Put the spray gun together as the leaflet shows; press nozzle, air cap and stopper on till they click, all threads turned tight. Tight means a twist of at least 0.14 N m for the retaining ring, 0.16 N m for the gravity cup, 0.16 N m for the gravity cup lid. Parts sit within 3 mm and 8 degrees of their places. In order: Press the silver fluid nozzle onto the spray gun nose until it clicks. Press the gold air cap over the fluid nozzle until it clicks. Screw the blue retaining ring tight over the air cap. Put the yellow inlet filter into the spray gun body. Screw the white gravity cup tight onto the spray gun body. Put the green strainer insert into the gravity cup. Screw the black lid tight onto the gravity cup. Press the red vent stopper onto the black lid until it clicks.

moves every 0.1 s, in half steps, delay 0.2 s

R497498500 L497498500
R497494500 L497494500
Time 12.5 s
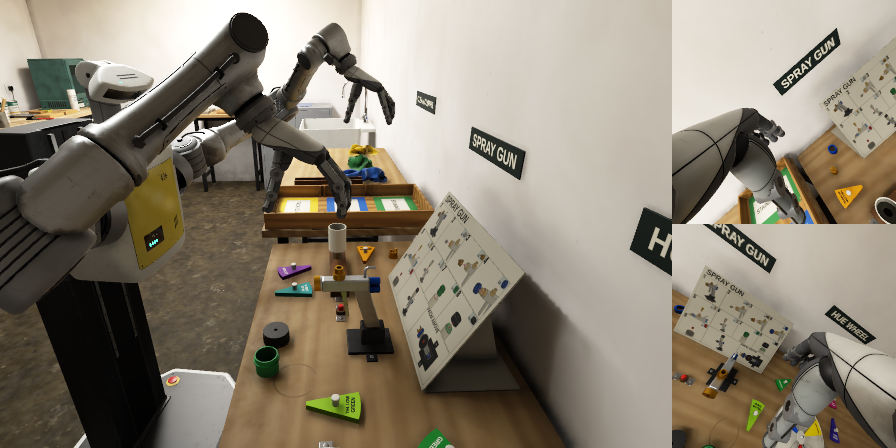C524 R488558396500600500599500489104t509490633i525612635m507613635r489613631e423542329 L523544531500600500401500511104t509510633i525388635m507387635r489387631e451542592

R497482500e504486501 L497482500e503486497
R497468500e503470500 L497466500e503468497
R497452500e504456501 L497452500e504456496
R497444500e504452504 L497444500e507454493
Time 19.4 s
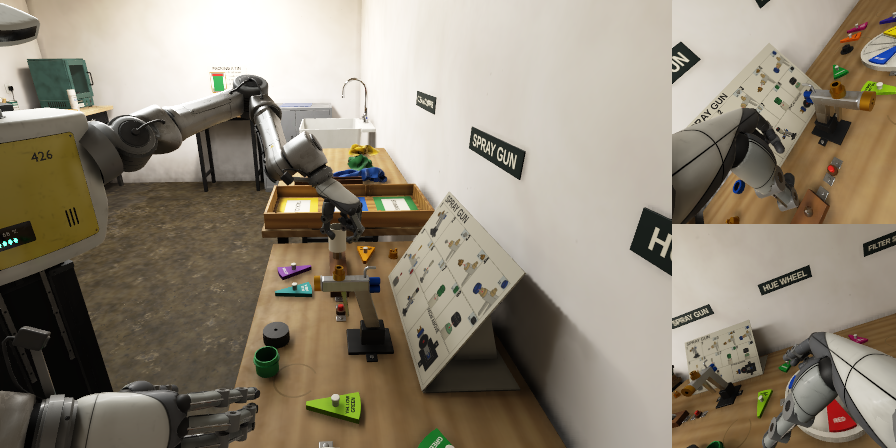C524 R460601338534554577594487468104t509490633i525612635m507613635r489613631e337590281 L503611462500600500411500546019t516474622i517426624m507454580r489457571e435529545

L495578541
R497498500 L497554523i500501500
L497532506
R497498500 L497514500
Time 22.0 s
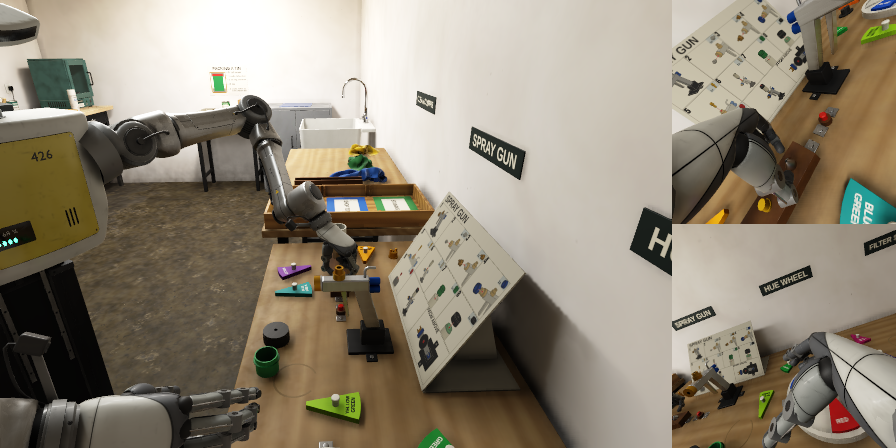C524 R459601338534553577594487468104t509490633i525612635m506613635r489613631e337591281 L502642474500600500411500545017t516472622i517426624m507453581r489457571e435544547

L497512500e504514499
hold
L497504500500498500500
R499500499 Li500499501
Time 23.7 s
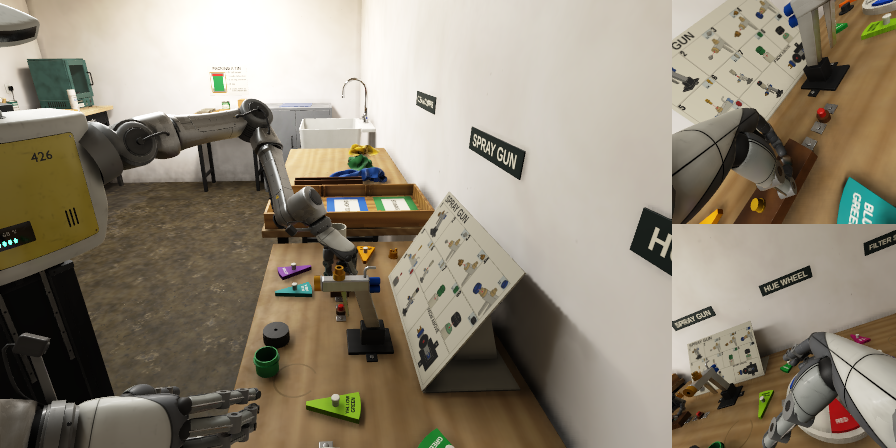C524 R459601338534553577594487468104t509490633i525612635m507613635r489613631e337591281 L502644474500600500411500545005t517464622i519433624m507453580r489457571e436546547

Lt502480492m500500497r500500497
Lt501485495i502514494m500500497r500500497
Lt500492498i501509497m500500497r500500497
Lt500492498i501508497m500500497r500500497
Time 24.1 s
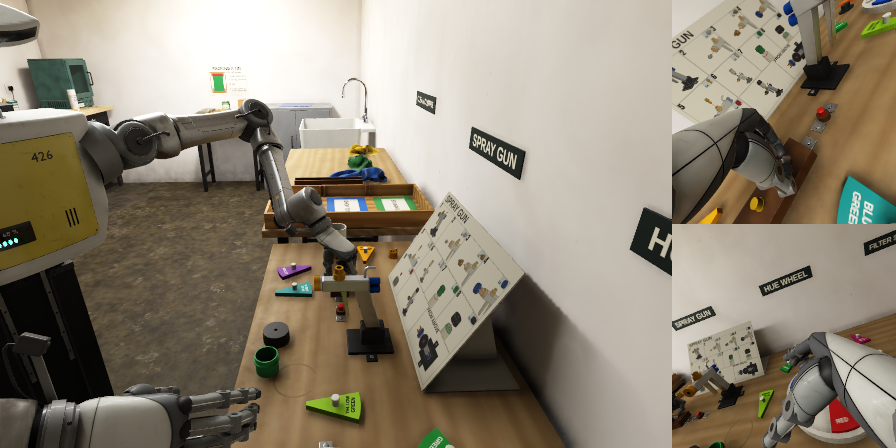C524 R459601338534553577594487468104t509490633i525612635m506613635r489613631e337591281 L502644474500600500411500545003t518462621i519435623m507453576r489457567e436546547

L497494500t500492498m500500497r500499497
L497484500t500491497m500500497r500499497
L497470500t500491497m500500497r500499497
L490458493500506494500t500491497m500500497r500499498
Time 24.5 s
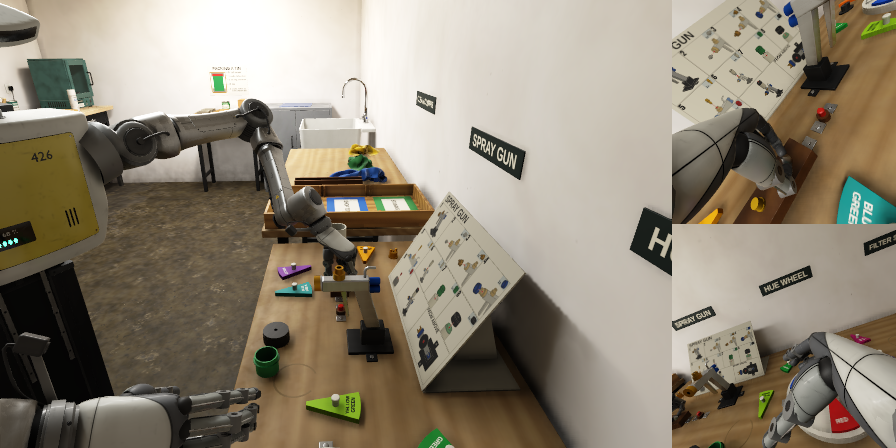C524 R459601338534553577594487468104t509490633i525612635m507613635r489613631e337591281 L502642474500600500411500545003t517463622i518434623m507453571r489456563e435545547

L480450480502516487500t500491497m500499497
L464448457505532470500t500491497r500498499
L448450433509546452500t500491497m500498499
L436456417516554439500t500489496i502511495
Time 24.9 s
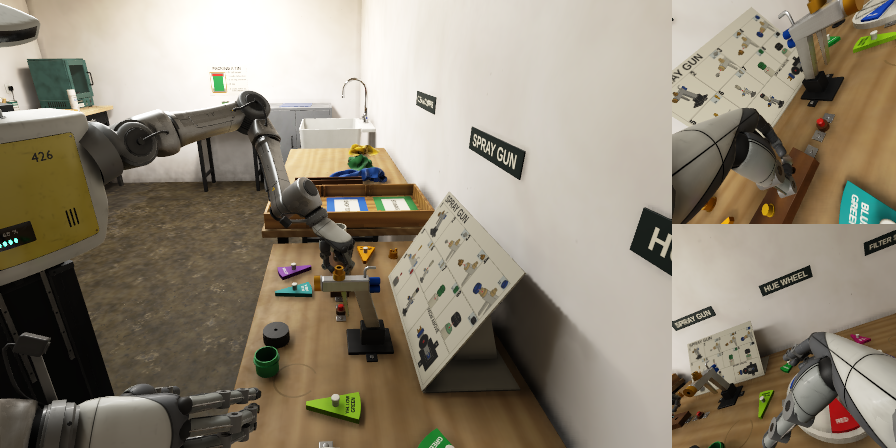C524 R459601338534553577594487468104t509490633i525612635m507613635r489613631e337591281 L499633470511599501417508555004t517463622i518434623m507452568r489455561e433540548

L430460409522556434500t501487495i503513494
L433464403526552430500t501485494i503515493
L438468402531546425500t501483493i503517492e521608479
L443468402535538421500t501481492i502518490
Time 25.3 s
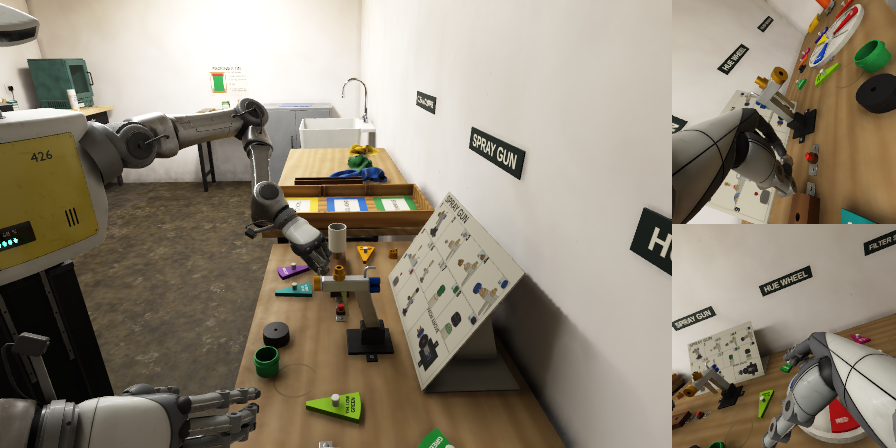C524 R459601338534553577594487468104t509490633i525612635m507613635r489613631e337591281 L488624452555584503453528584004t518463622i519435623m507451568r489453560e432551549

L450468403538530421500t501480492i503519490
L459468403536520420500t502480492
L470468409535514421500t501480492
L490472424528508431500t501481492e528592420
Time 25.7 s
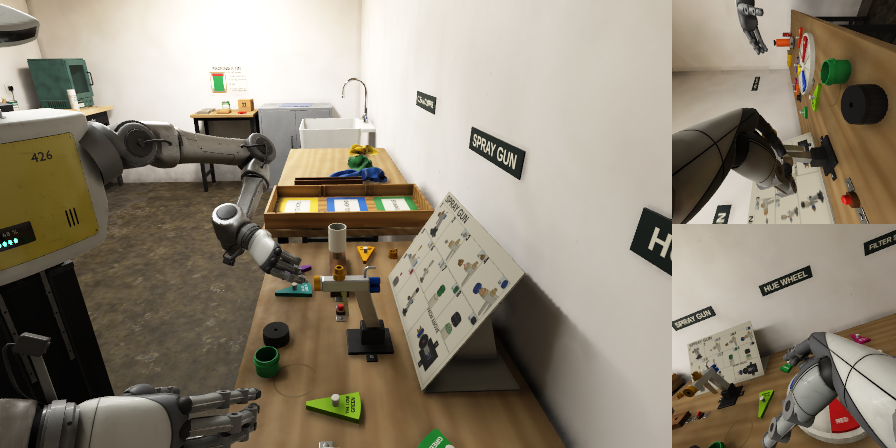C524 R459601338534554577594487468104t509490633i525612635m507613635r489613631e337591281 L480616432592540504487520597003t518462622i522435623m507451568r489453560e438579539

L508476442519504445500t501484494i497516492e526552435
L520486466510502468500t501483493e520520463
L524494490t502483493i499517491e513498487
L518498502500500497500t502485494i503515493e507492499
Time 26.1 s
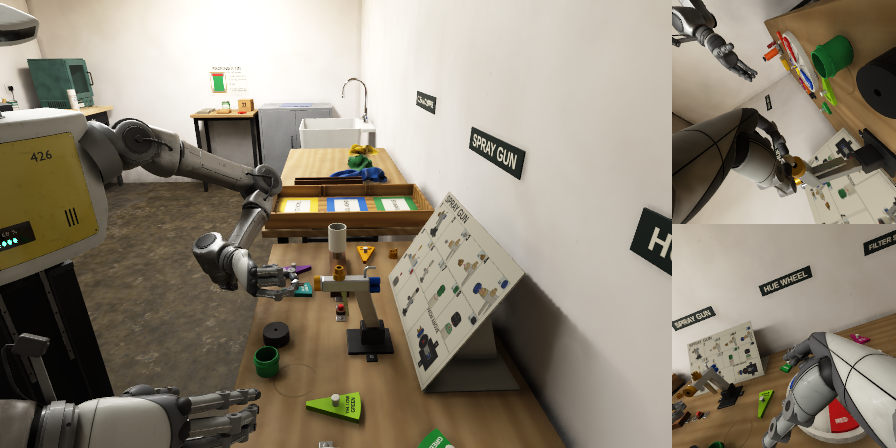C524 R459601338534553577594487468104t509490633i525612635m507613635r489613631e337591281 L481610419600500503497508600004t518462622i518435623m507451568r489453560e443592526

Lt501491497i502509496m500500499r500500499
Lt501492497i502508496
Lt501492497
Lt501491497
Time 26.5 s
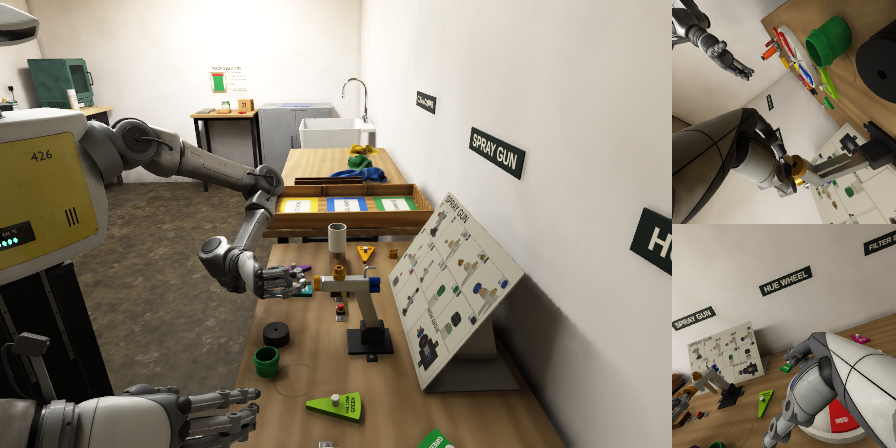C524 R459601338534553577594487468104t509490633i525612635m507613635r489613631e337591281 L483610419600500503497508600004t517463622i519435623m507451567r489453560e444591526

hold
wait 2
L503498500
L506500500
L508500500
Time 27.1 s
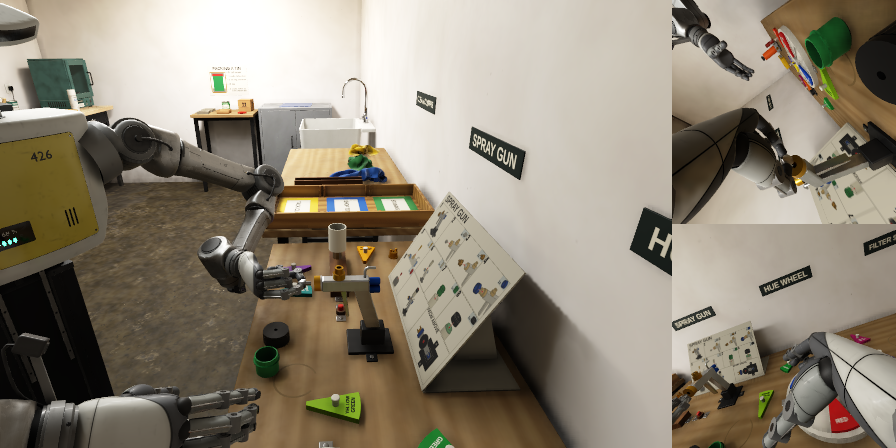C524 R459601338534553577594487468104t509490633i525612635m507613635r489613631e337591281 L483610419600500503497508600004t517463622i519435623m507451567r489453559e444591526

L510498502
L510498502
L506498500
L503498500t501490497i501509497m500500501r500500501
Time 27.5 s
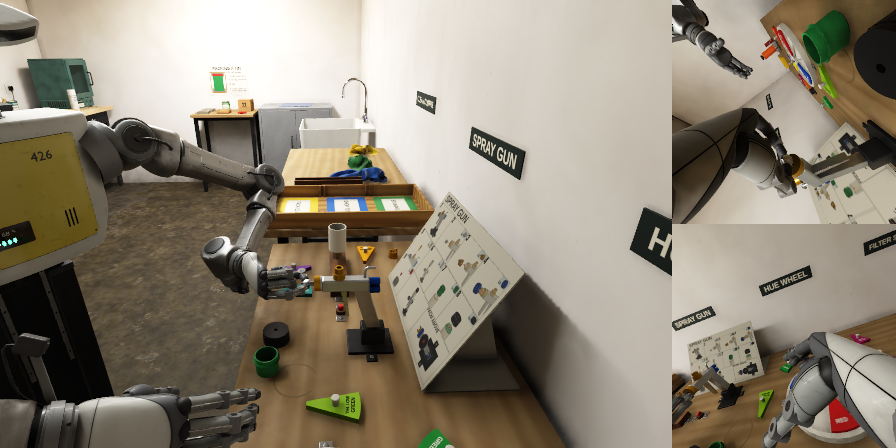C524 R459601338534553577594487468104t509490633i525612635m506613635r489613631e337591281 L486610419600500503497508600004t517463622i519435623m507451567r489453559e444590526

Lt501488496i501511495
Lt502486495i502513494
Lt502484494i503515493
Lt502482493i503517492
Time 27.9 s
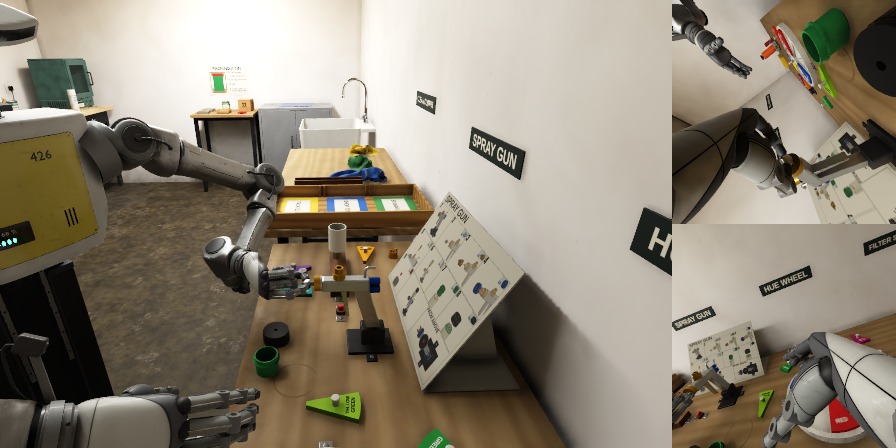C524 R459601338534553577594487468104t509490633i525612635m507613635r489613631e337591281 L486610419600500503497508600004t518463621i519435623m507451568r489453560e444590526

Lt502480492i503519490
Lt502480492
Lt502480493i504518491
L501498501t502477491i504521489
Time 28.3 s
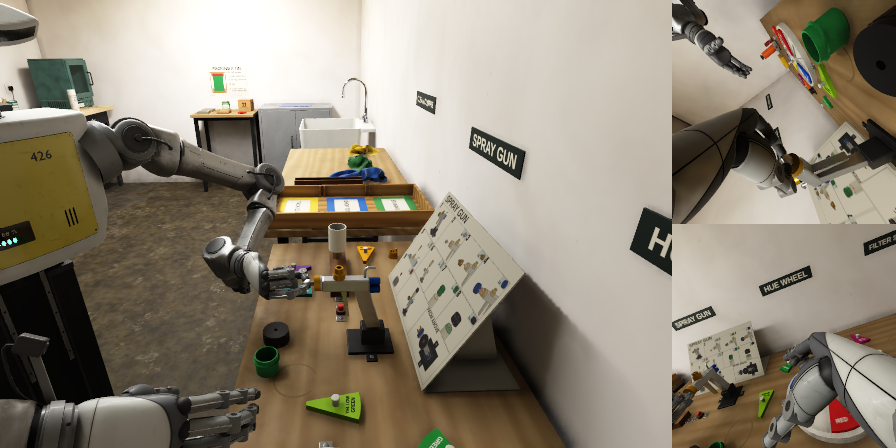C524 R459601338534553577594487468104t509490633i525612635m507613635r489613631e337591281 L486610419600500503497508600004t518463621i519435623m507451568r489453560e444590526

L506498500t503475489i502524486
L511500500t503474488i497524485
L516498502t504474488
L518496502t504474488i504524486
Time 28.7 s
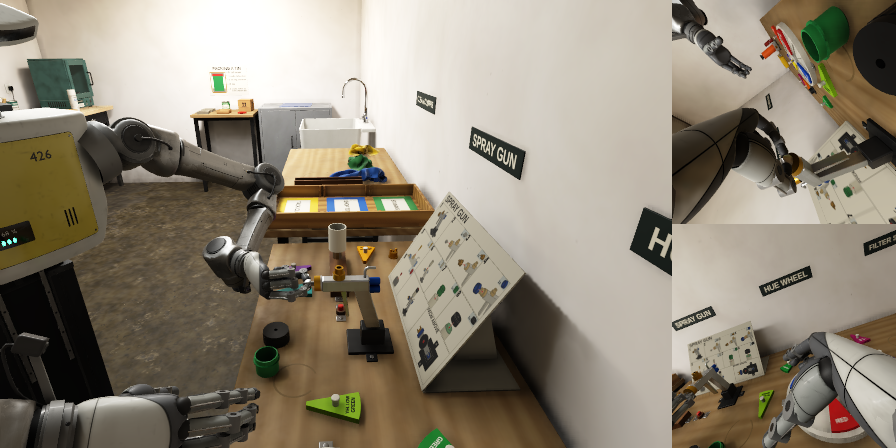C524 R459601338534553577594487468104t509490633i525612635m507613635r489613631e337591281 L487610420600500503497508600003t518462621i520435623m507451568r489453560e444590526

L523498500t504474489
L524498502t504474489i504524487
L523498500t504474489
L524498502t503473489
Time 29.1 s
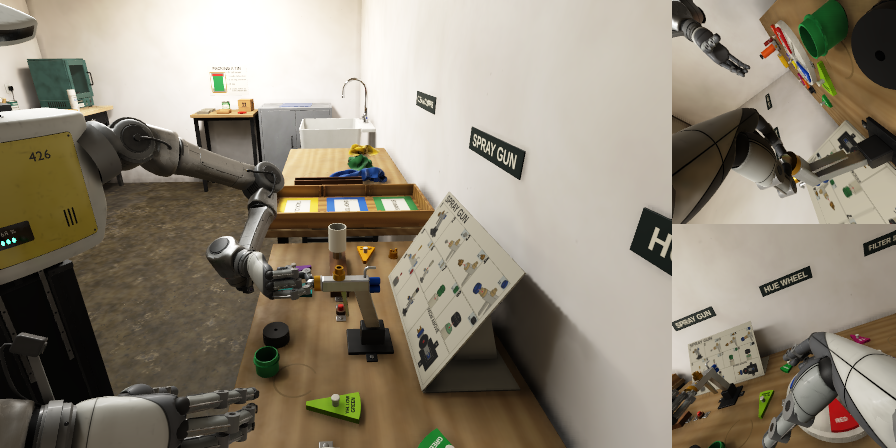C524 R459601338534553577594487468104t509490633i525612635m506613635r489613631e337591281 L488610419600500503497508600004t518463621i519436622m507451568r489453560e445589526

Lt503473489
Lt503473490
Lt503473490
Lt503473490
L521498502t502479493i503518491
L518498502t501493498i501507498
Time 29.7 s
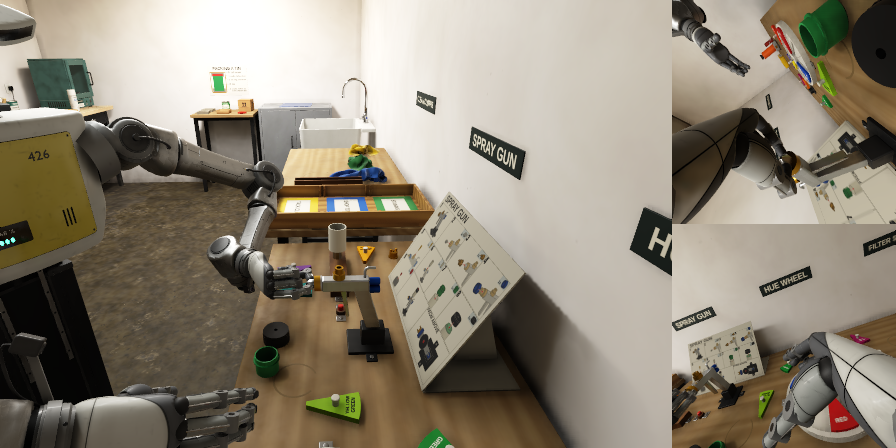C524 R459601338534553577594487468104t509490633i525612635m507613635r489613631e337591281 L488610419600500503497508600004t518463620i519436621m507451568r489453560e445589526

L514498500500500500500t500501500i499500500
L508500500
L501498501t500500501i499498501
L499498501t500500501
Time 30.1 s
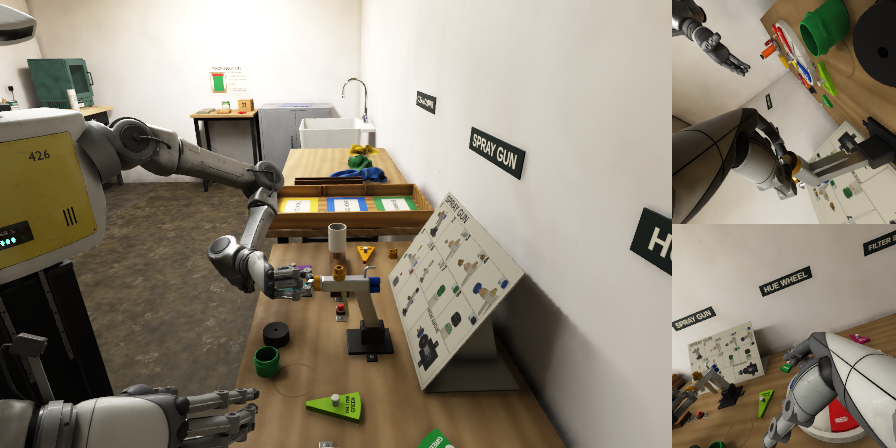C524 R459601338534553577594487468104t509490633i525612635m507613635r489613631e337591281 L489610419600501502498508600006t517466620i520437620m507451568r489453560e445589526

L497498500t499502501i499496501
Lt499507501i498490502m500501503r500501503
L499498501t498509501i497488502m500502507r500501506
Lt498510502i498487503m500502508r500501506
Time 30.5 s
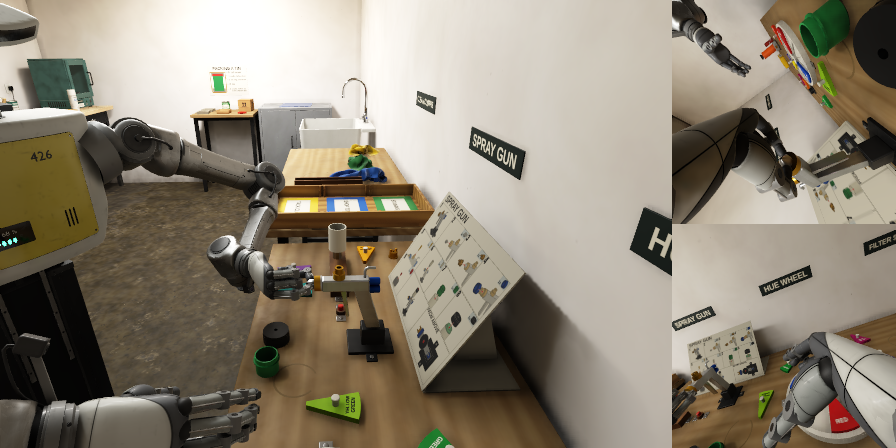C524 R459601338534553577594487468104t509490633i525612635m506613635r489613631e337591281 L488610419600501503497508600010t517468621i519433621m507451568r489454561e445589526

Lt498509502i499495501m500501508r500501506
Lt500502501i500501500m500500505r500502505
Lt500498500m500500503r500502504
L494498500m500500502
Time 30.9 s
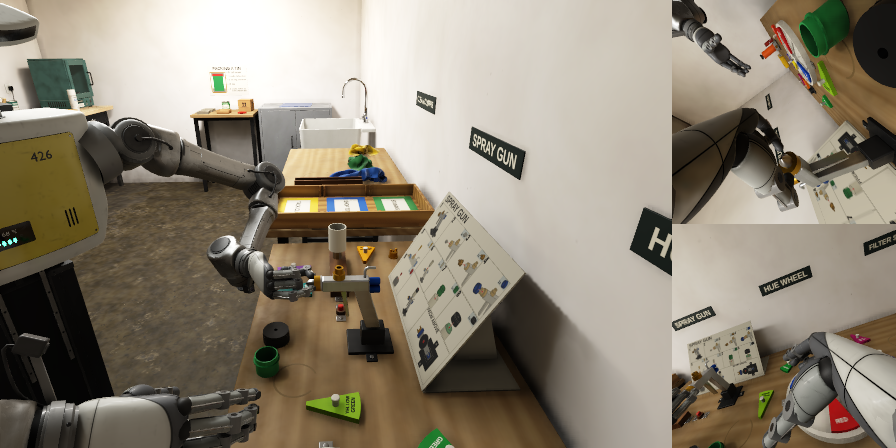C524 R459601338534553577594487468104t509490633i525612635m507613635r489613631e337591281 L488610419600500503497508600025t515478623i517422624m507453578r489456569e444589526

L486498500t500497500
L480500500
L477498500e501504496
L480498500
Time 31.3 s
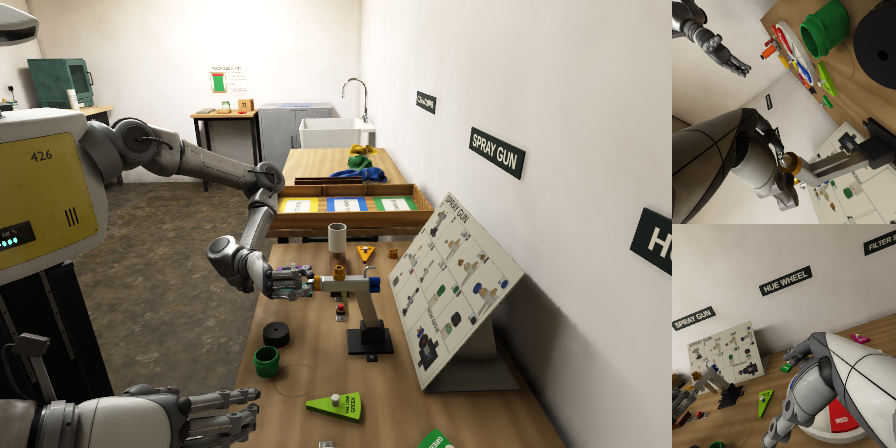C524 R459601338534553577594487468104t509490633i525612635m507613635r489613631e337591281 L487610419600500503497508600020t515475622i517424623m507453580r489457571e444590526

L484498501
L490500501
L494498500
hold
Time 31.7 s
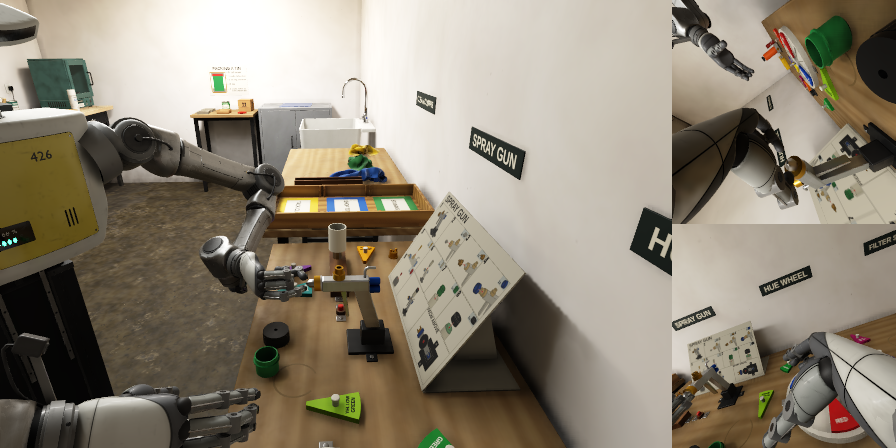C524 R459601338534553577594487468104t509490633i525612635m507613635r489613631e337591281 L483610419600500503497508600020t516474622i517424623m507453580r489457571e444591526

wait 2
Lt500501501i500499502m500500501
Lt498506506i500491508m499499512
Lt496519512i503477513m498486536
Lt494530510i504469509m499454551
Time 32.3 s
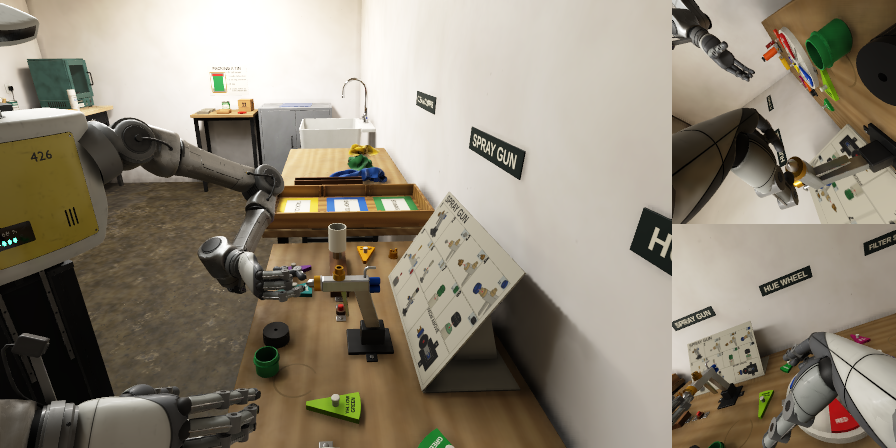C524 R459601338534553577594487468104t509490633i525612635m507613635r489613631e337591281 L483610419600500503497508600022t515476624i517421626m507454583r489457571e444591526

Lt495527504i506475503m501439541
Lt497517499i506488499m502454518
Lt499508498i505496499m502473502
hold
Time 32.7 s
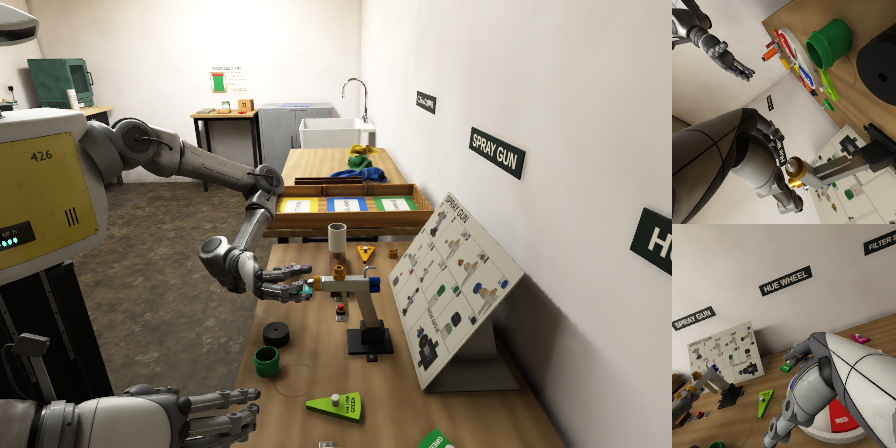C524 R459601338534553577594487468104t509490633i525612635m507613635r489613631e337591281 L483610419600500503497508600092t510504634i522389635m506404635r489457571e444591526

Lm500494500
L489498503t501495501i500501500m500507500
L472496502499500501500t501491501i500504500m500512500
L456492515493500510500t502489500i500507499m500512500
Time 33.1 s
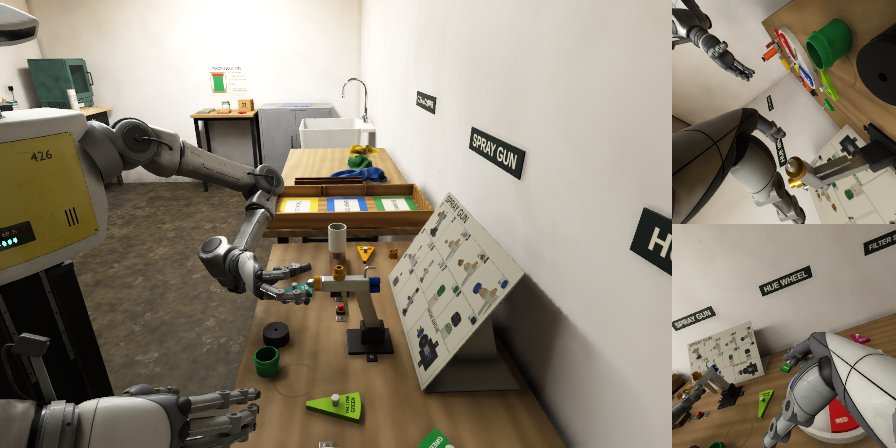C524 R459601338534553577594487468104t509490633i525612635m506613635r489613631e337591281 L483610419600500503497508600103t509509633i525391636m507389635r489457571e443591526

L450488538484498524500t502489500i500505498m500510500
L468486570470494538500t502490500m500510500e472448566
L504488602454490550500t502490500i500503499m500511500
L541492616444484557500t502490500i500506500m500511500
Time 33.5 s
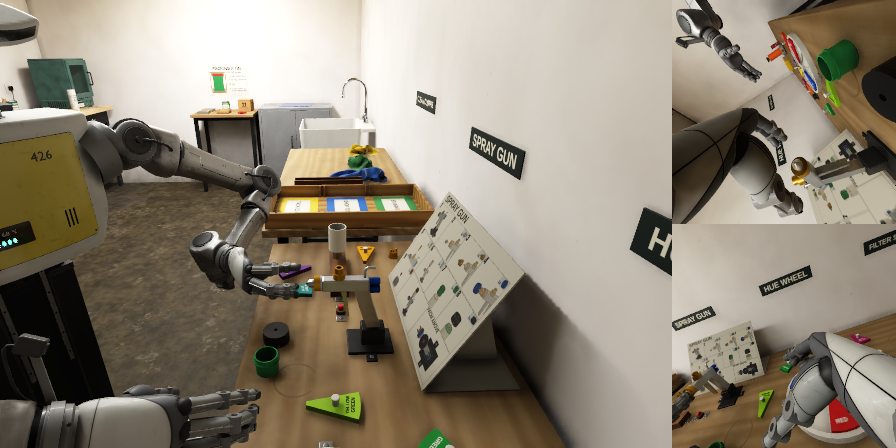C524 R459601338534553577594487468104t509490633i525612635m506613635r489613631e337591281 L475609424599513503495516599079t511496634i525400636m507403635r489457571e439588533

L562496618443476556500t502489500i500510500m500511500
L574502615444468552500t502489500i500511500m500506500e471362548
L581506611444462549500i500511500m500505500e480372528
L585508610447458546500t500498500i500511500m500504500e484390513
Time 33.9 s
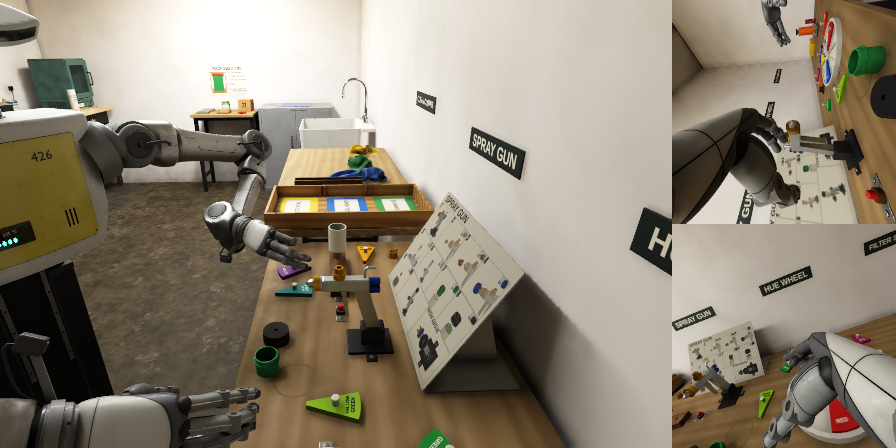C524 R459601338534553577594487468104t509490633i525612635m507613635r489613631e337591281 L485610451583555503466548581052t513482634i525410635m507418635r489457571e431558550

L586512608453452543500t500499500i500505500e490412504
L589516606457448542500t500499500i500505500
L592516603461446541500t500497500i500501500m500502500
L594520604464442541500t501489498i500505499m500505498r500499498
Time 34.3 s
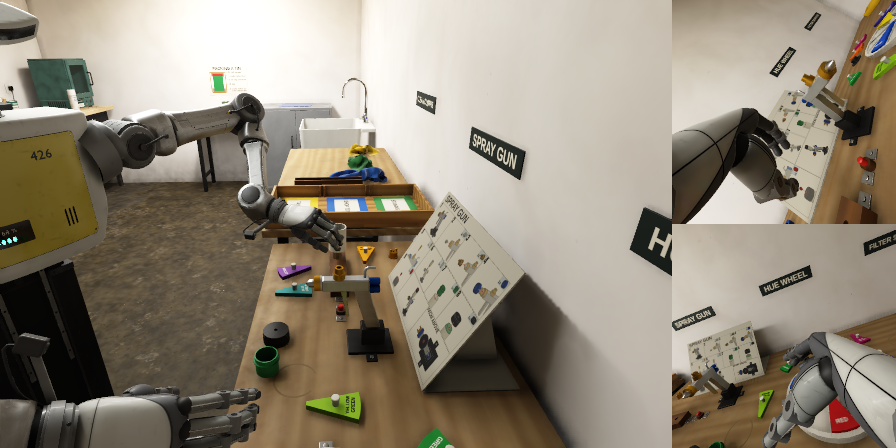C524 R459601338534553577594487468104t509490633i525612635m507613635r489613631e337591281 L500614470563578502432554550043t514479634i525419635m507421635r489457571e428537551

L592522606468440539500t500499500i500501500m500499500r500500501
L594524604474436536500r500500501
L595528600480434537500t499505501m500497501
L594536599484434535500
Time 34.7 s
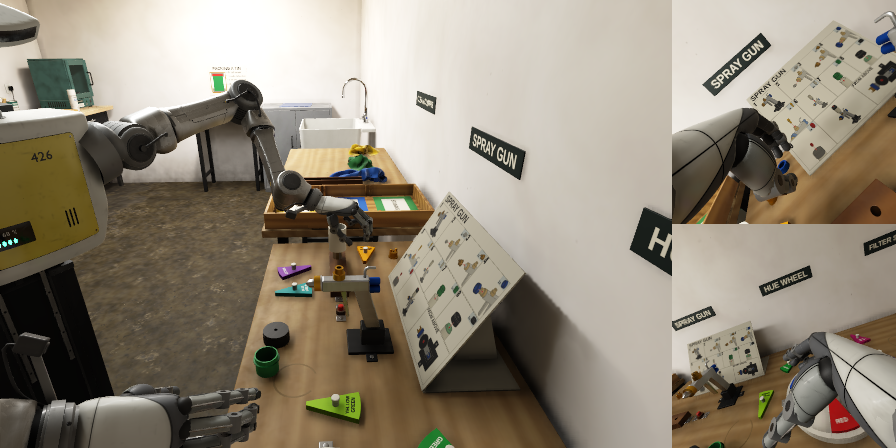C524 R459601338534554577594487468104t509490633i525612635m506613635r489613631e337591281 L519619492537593500407537505035t515473633i525422635m507423634r489457571e429534550

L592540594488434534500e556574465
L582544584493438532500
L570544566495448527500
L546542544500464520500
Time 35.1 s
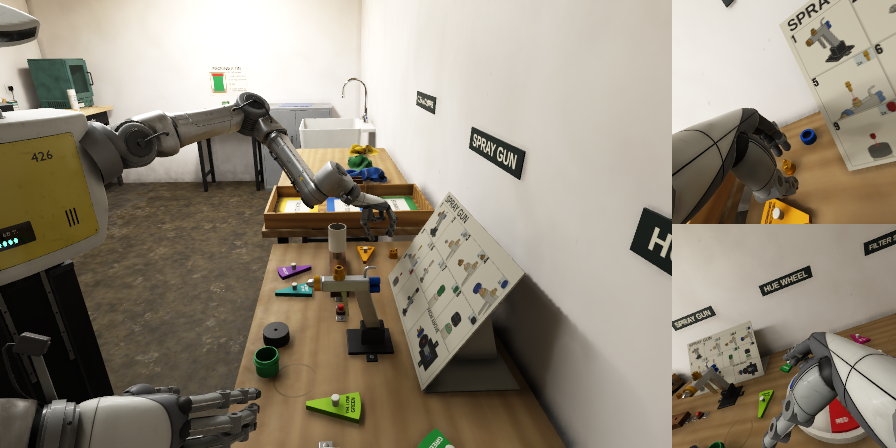C524 R459601338534554577594487468104t509490633i525612635m507613635r489613631e337591281 L538626513512599500410510458040t514477634i525421635m507421635r489457572e439547544

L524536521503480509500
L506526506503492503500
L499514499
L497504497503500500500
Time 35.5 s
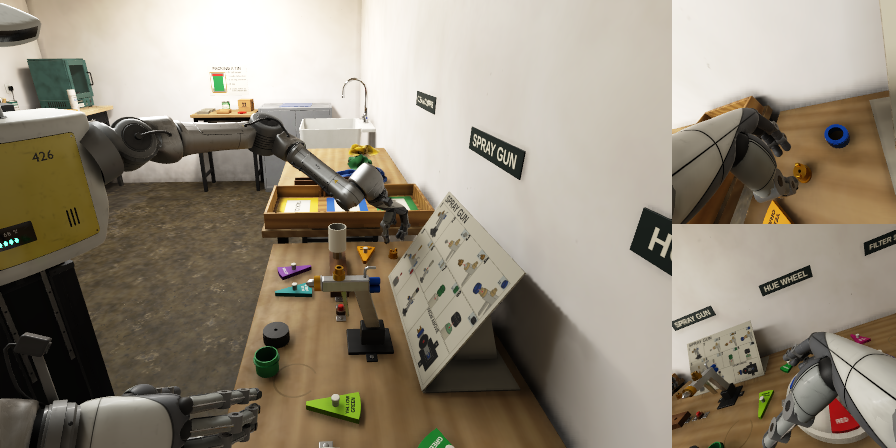C524 R460601338534554577594487468104t509490633i525612635m507613635r489613631e337591281 L546635521500600499421499438040t514477634i525421635m507421635r489457572e445557538

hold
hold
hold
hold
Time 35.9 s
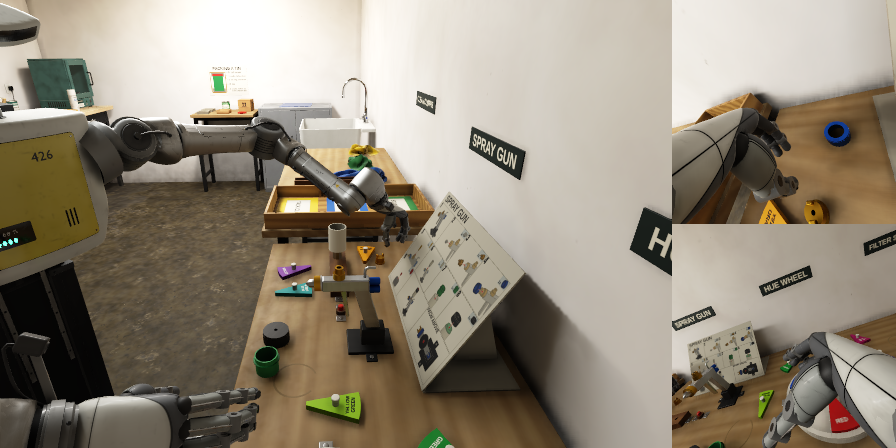C524 R459601338534553577594487468104t509490633i525612635m506613635r489613631e337591281 L546636521500600500422500438040t514477634i525421635m507421635r489457572e446557538

hold
L490490493500496500500
L482482487500488500500
L466478474500476500500
L454480464500466500500
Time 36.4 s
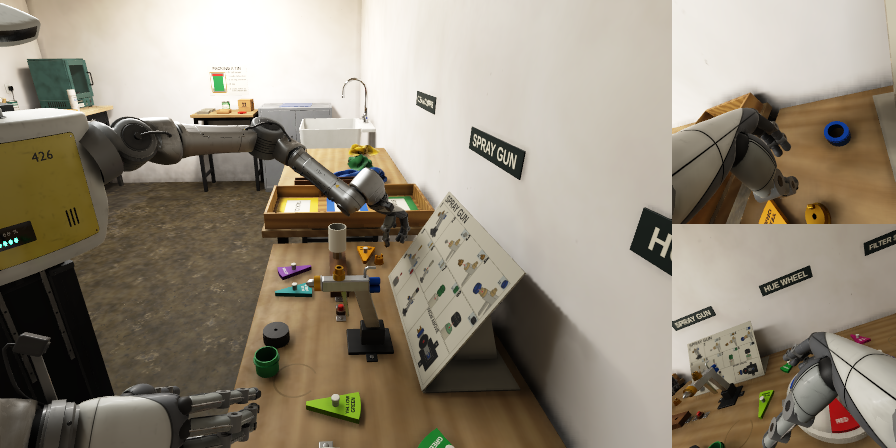C524 R459601338534554577594487468104t509490633i525612635m507613635r489613631e337591281 L545635520500600500423500436040t514477634i525421635m507421635r489457572e446557538

L450492463500464500500
L455506468500466500500
L472516480501478501500
L487518490
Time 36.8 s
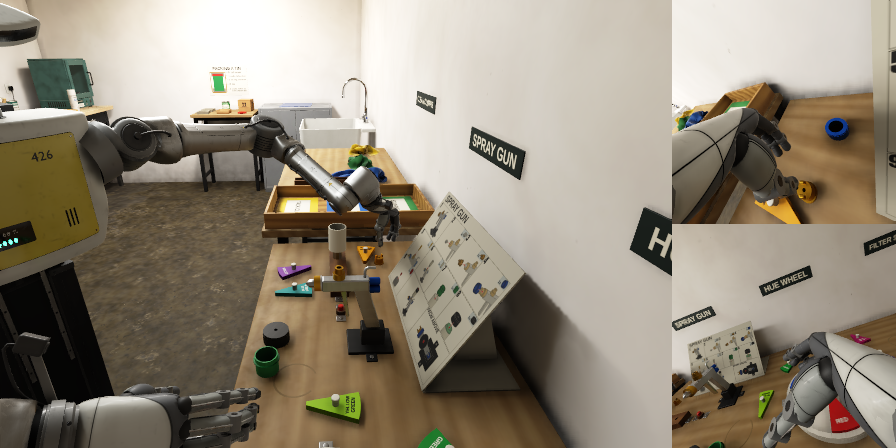C524 R459601338534553577594487468104t509490633i525612635m506613635r489613631e337591281 L537633514501600500439500420040t514477634i525421635m507421635r489457572e446557538

L494512497
L496504501
L497498500
hold
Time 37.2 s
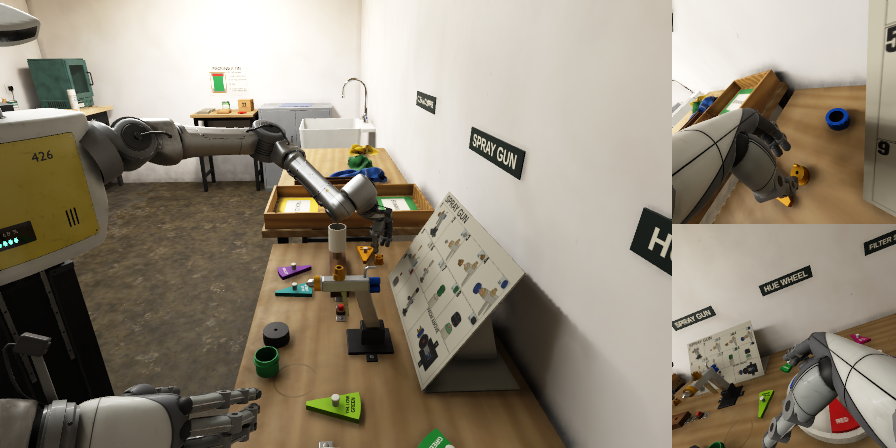C524 R459601338534554577594487468104t509490633i525612635m507613635r489613631e337591281 L534636512500600500445500417040t514477634i525421635m507421635r489457572e447559537

hold
hold
hold
L496506499499500499500
L493516496
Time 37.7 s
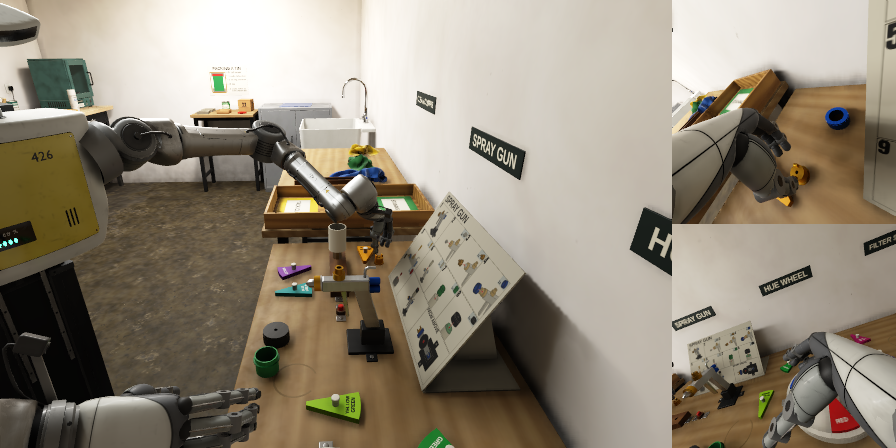C524 R459601338534553577594487468104t509490633i525612635m507613635r489613631e337591281 L534636512500600500445500417040t514477634i525421635m507421635r489457572e447560537

L493524496
L493526496t500498500i500501500m500501500e506514492
L494526497t501495500i500505500m500505500
L497522497t501492500i500508500m500508500
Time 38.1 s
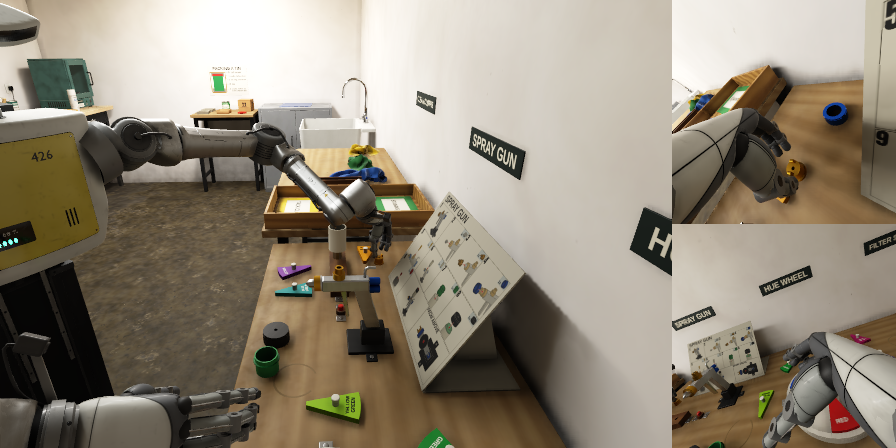C524 R459601338534553577594487468104t509490633i525612635m507613635r489613631e337591281 L533641511500600500445500417039t514477634i525421635m507421635r489457572e447562536

L499518499t502490500i500510500m500510500
L497514500t501496500i500505500m500504500
Lt500496499m500502499r500500499
Lt501490497i500504499m500504498r500500497
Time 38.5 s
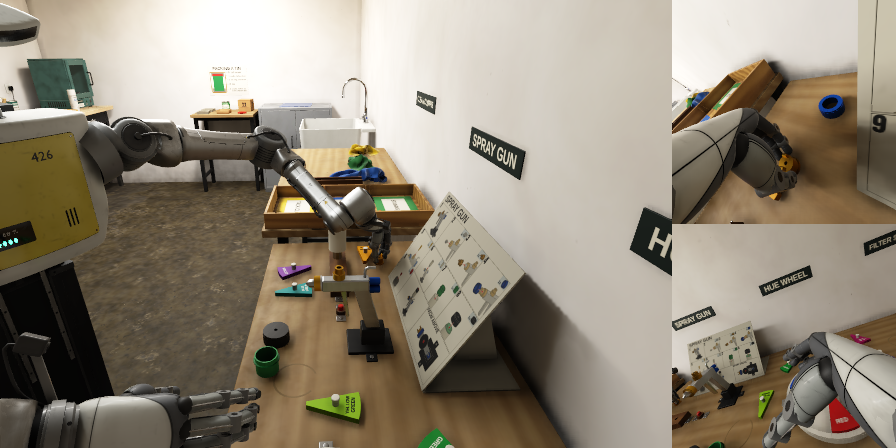C524 R459601338534553577594487468104t509490633i525612635m507613635r489613631e337591281 L533646511500600500445500417022t515468634i525431635m507430635r489457572e447564535

Lt501483495i499507498m500508497
Lt501485495i499508497r500500497
L497496500t500489497i499506498m499506498r500500497
L497482500t500491498r500500497
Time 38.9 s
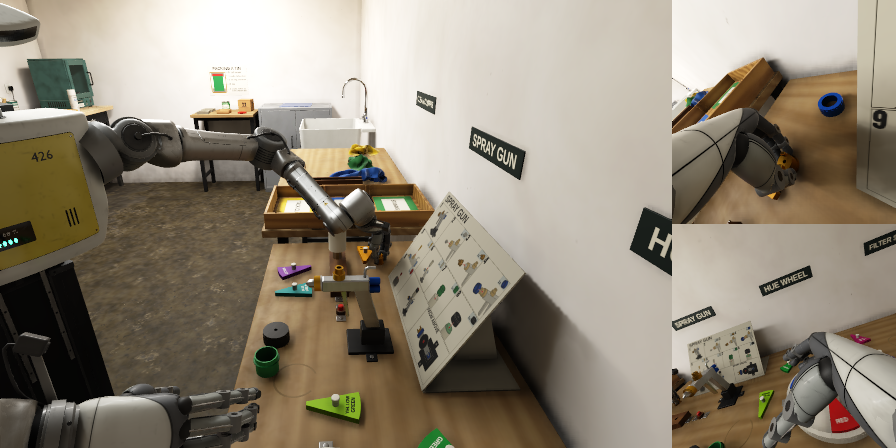C524 R459601338534553577594487468104t509490633i525612635m506613635r489613631e337591281 L533646511500600500445500417019t516466633i525431635m507431634r489457568e447565535

L494466497500504500500t500491498i499505499r500500497
L486446486500518497500t500490498r500499497
L472432469501536493500t500489497m500505499r500499497
L450430443503560486500t500487496i499506498m500506498r500499497
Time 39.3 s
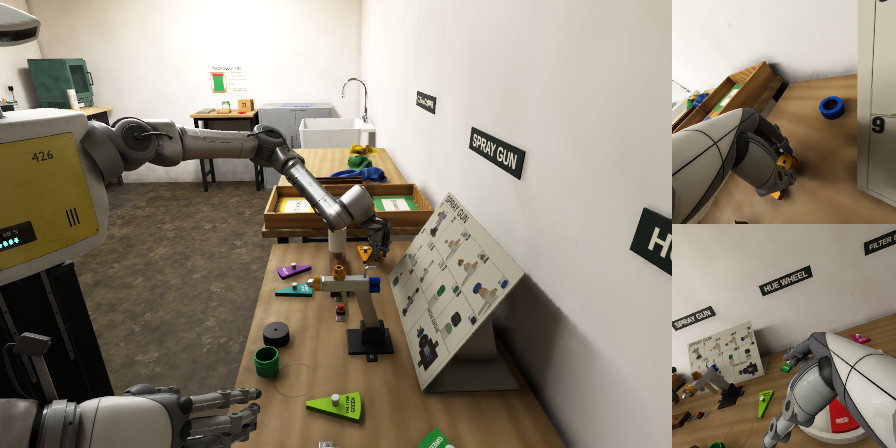C524 R460601338534553577594487468104t509490633i525612635m506613635r489613631e337591281 L532640510501600500441500420019t516466634i525432635m506431634r489456565e446560538

L430436420506578480500t501485496i499507498m500507498r500499497
L415448404512588472500t501484495i499509498m500508497
L411456394515590466500t500484495r500499499
L405466389520584463500t500484495i499509497m500509497r500498499e473478518
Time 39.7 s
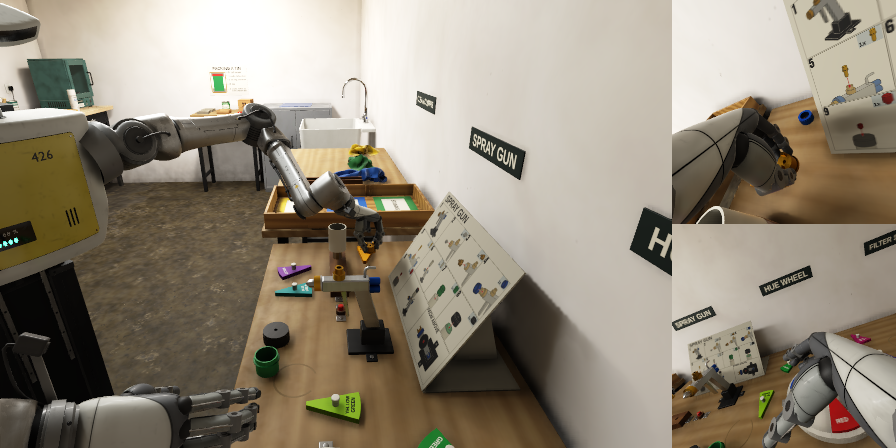C524 R459601338534553577594487468104t509490633i525612635m506613635r489613631e337591281 L521627496516599502410515459018t516466634i525431635m506431635r489455561e436545546

L405472386525578459500t500484495e486506511
L407476384527570454500t500484495e494548506
L409480384532564449500t500484495e503580497
L409480384535554444500t500483495e510608487
